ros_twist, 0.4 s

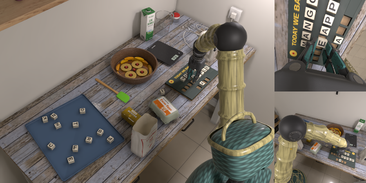R 442 -703 69, 0 0 -100, -99 17 0, 27. Base. Camera 147 506 1217, 33 -59 -74, -85 -52 4

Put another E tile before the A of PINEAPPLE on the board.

twist: {linear: {x: 0.000, y: -0.001, z: -0.024}, angular: {x: 0.00, y: 0.00, z: 0.00}}
gripper: {position: 0.000}
cmd_vel: {linear: {x: 0.000, y: 0.000}, angular: {z: 0.000}}
